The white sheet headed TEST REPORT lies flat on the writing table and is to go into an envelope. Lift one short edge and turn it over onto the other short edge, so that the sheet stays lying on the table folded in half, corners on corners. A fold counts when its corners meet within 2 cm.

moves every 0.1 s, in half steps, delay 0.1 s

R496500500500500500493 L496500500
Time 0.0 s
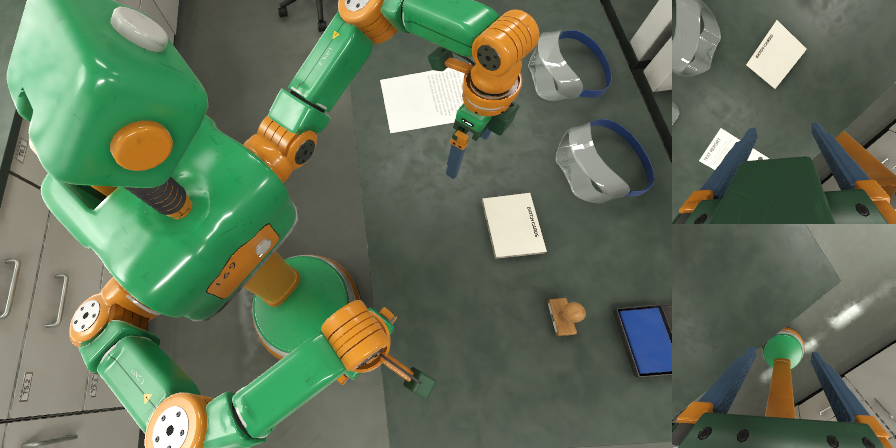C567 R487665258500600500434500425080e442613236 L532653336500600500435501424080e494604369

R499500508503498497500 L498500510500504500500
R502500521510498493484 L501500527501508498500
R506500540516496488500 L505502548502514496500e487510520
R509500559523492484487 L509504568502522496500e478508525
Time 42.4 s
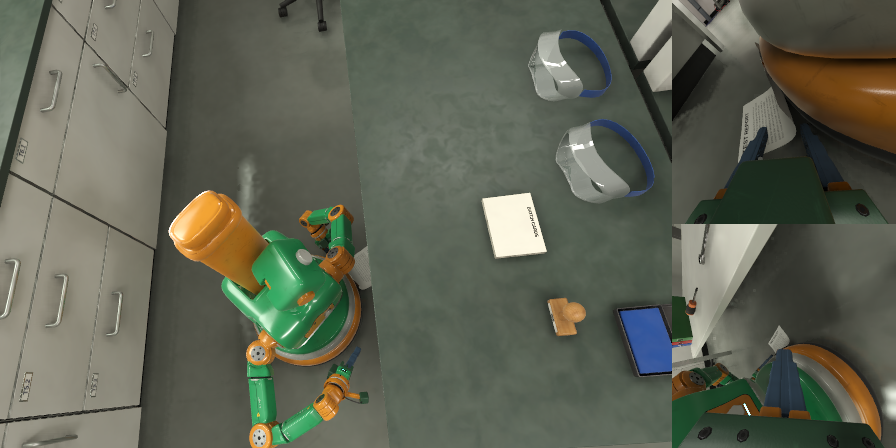C567 R469832269532570564468571438000e406805212 L454896363557558442418547467048e457830383

L515500491
L516500489
L511500490500500500494
L506500492
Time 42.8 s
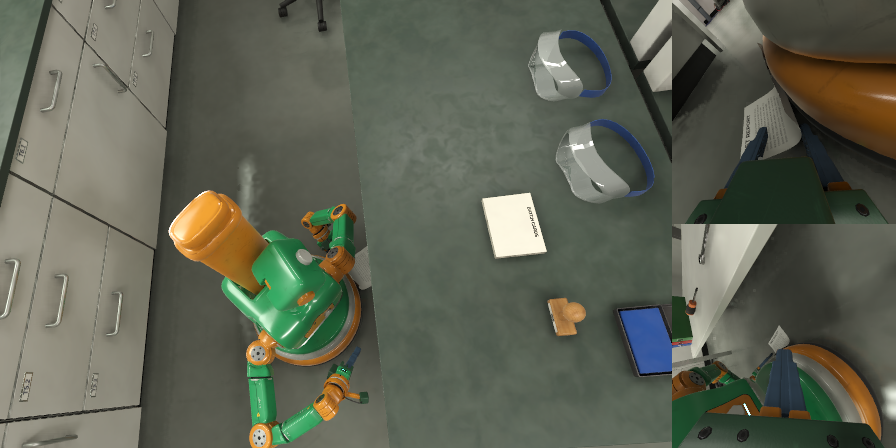C567 R469832269532570564468571438000e406805212 L456896362557558442418547467048e459830383

L501500494
hold
hold
L500502500500500500486
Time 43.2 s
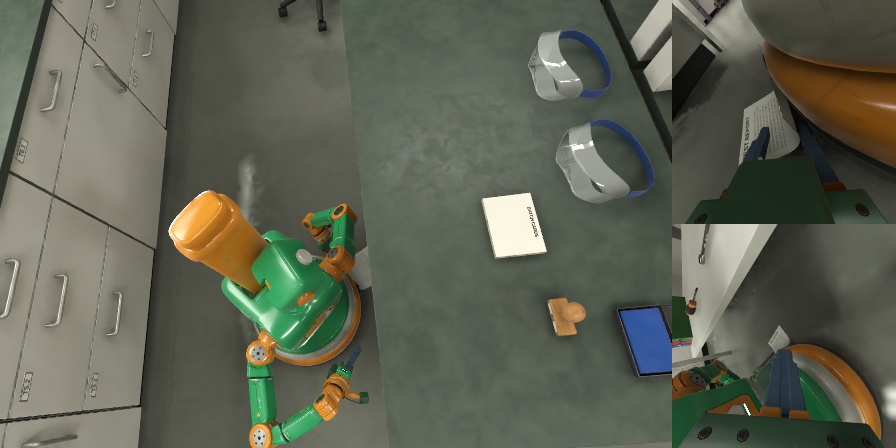C567 R469832269532570564468571438000e406805212 L457896361557558442418547467042e460830383

hold
L498502499500500500486
hold
L496502498
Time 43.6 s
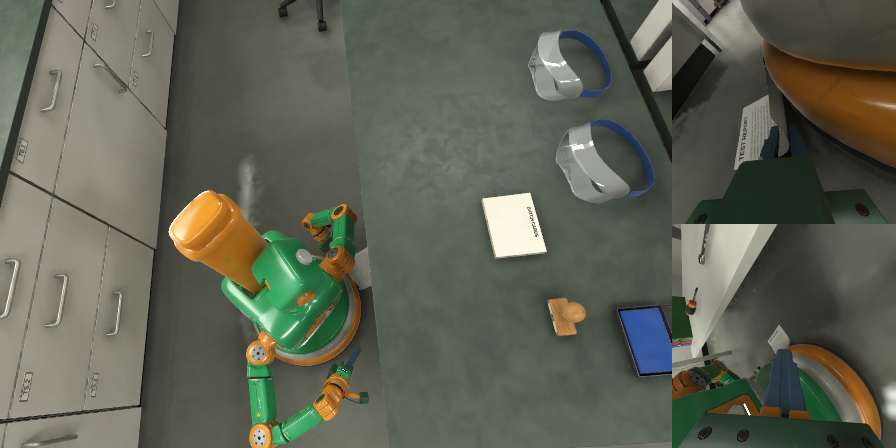C567 R469832269532570564468571438000e406805212 L457896360557558442418547466014e460830383

L496502498500500500486
hold
hold
hold
L498492514499500502500
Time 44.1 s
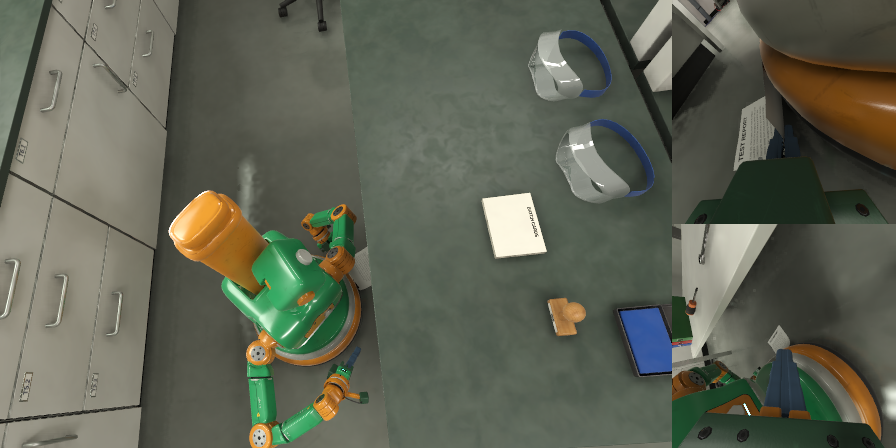C567 R469832269532570564468571438000e406805212 L456896360557558442418547466002e459830383

L496482529498500505500
L492470542495500511500
L490464552493500515500
L487460558493500516500
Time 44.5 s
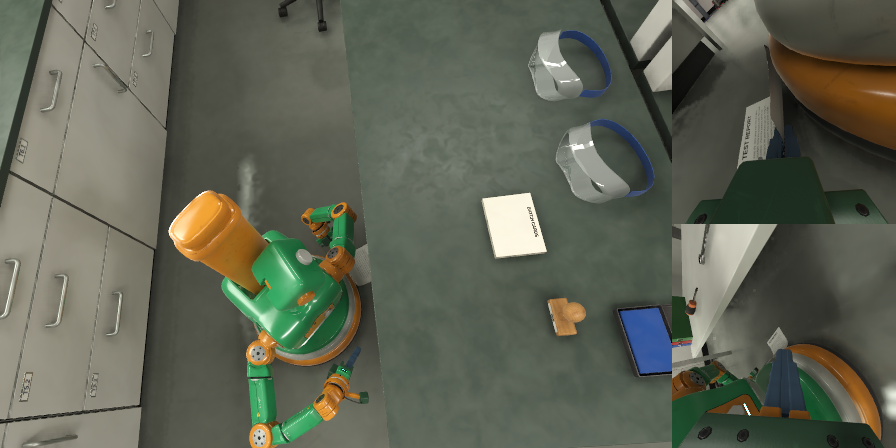C567 R469832269532570564468571437000e406805212 L455893365554560441416542466002e460828384

L486458560493500516500
L485456559494500517500
L483456554495500515500
L485464544494500513500
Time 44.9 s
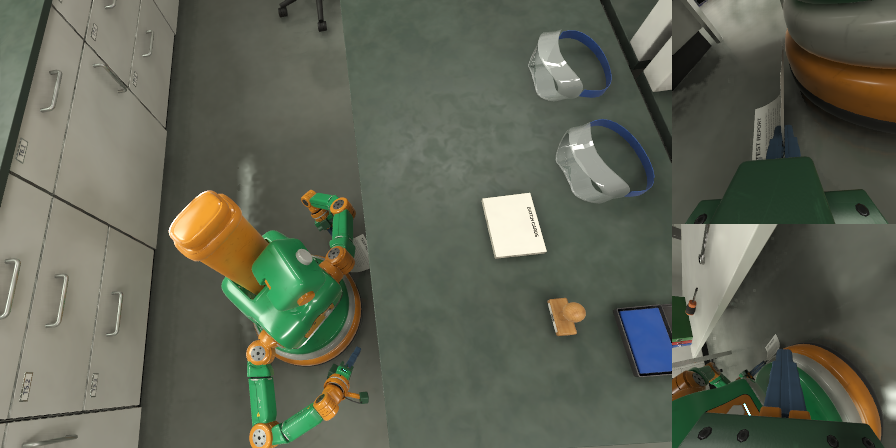C567 R469832269532570564468571437000e406805212 L452884377545563437411529465002e459823387

L488474532496500509500
L494486517
L498496505
L499500502500500500500
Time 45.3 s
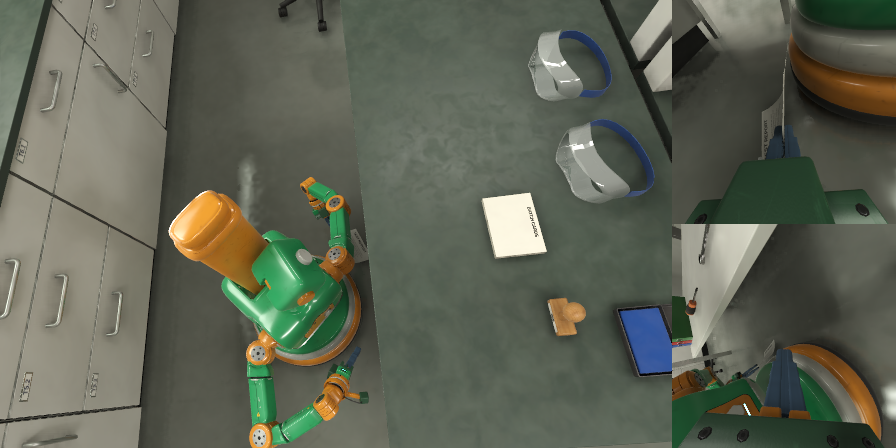C567 R469832269532570564468571437000e406805212 L450877384540564435409521465002e456820387

hold
L500500500
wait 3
R500498500 L500498500
R500494500e502492501 L500492500e502490501
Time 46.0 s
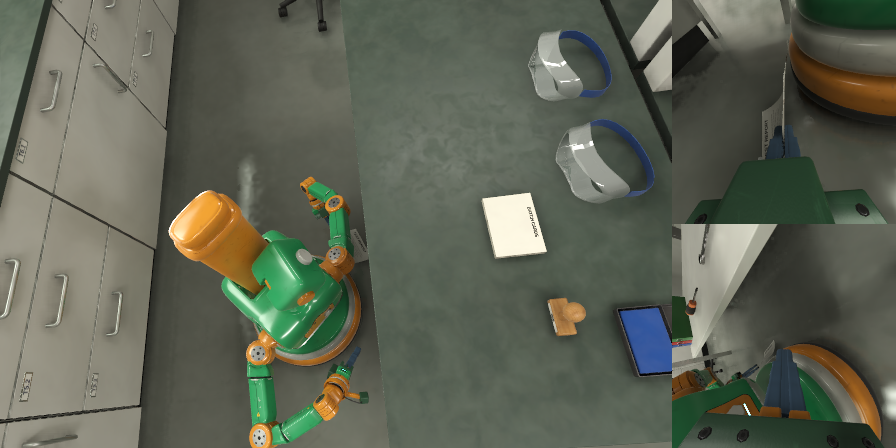C567 R469832269532570564468571437000e406805212 L450877384540564435409521465002e455820387

R500486500e502486501 L500484500e502482501
R498480499e500478500 L500478500e500476500
R498474499e500472500 L498472499e501472498
R500466500e502466501 L498466499e503468499
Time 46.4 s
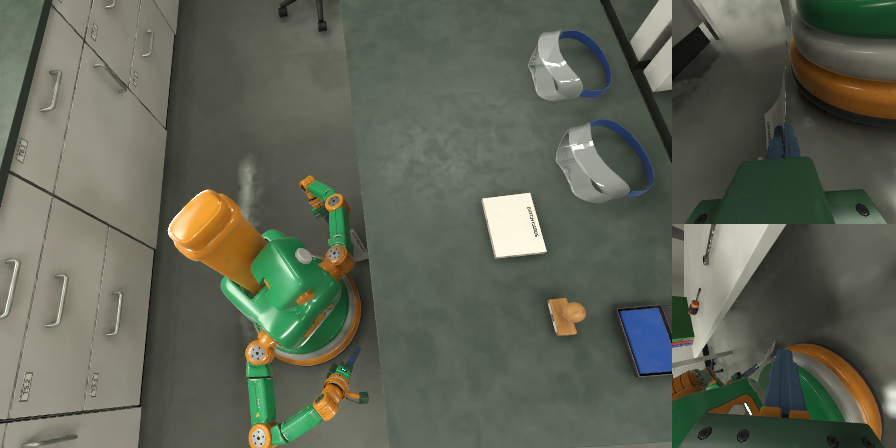C567 R469830269532570564468571437000e406802212 L450875384540564435409521465002e456817388

R500460500e504464500 L501460498e506464501
R500456500e504462502 L501456498e506460501
R500458500500500500500e502460501 L500458500e502460501
R500466500e500464500 L500466500e500464500
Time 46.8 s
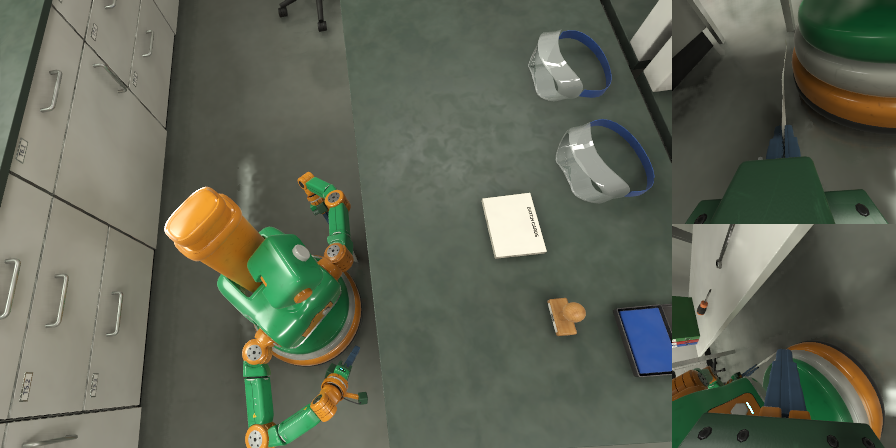C567 R469821269532570564468571437000e406795212 L450866384540564435409521465002e457809388

R500470500e500470500 L500470500e499468497
R500464500e500466500 L500464500e501464498
R500460500e500460500 L500460500e503460499
R498464499e500462500 L500462500e503462499
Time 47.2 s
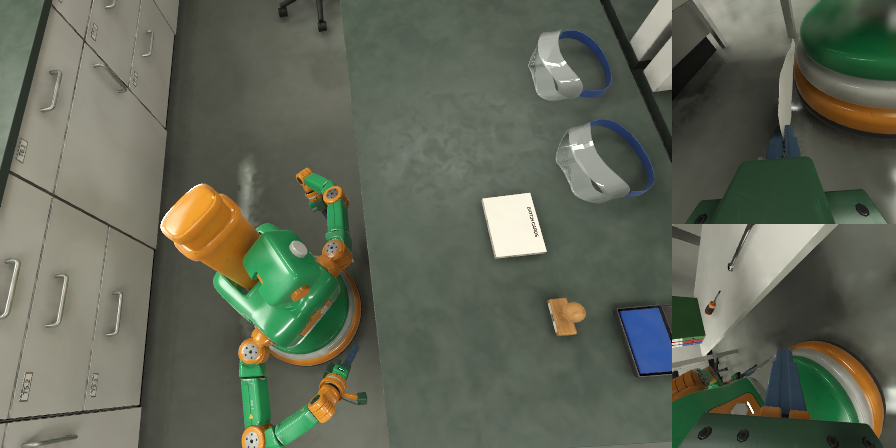C567 R469813270532570563468571437000e406787212 L450859384540564435409521465002e456802388

R499466497e500466500 L500464500e501464498
R501466498e500464500 L500464500e501464498
R500464500e500464500 L500464500e500464500
R500466500e500466500 L501468498e500466500
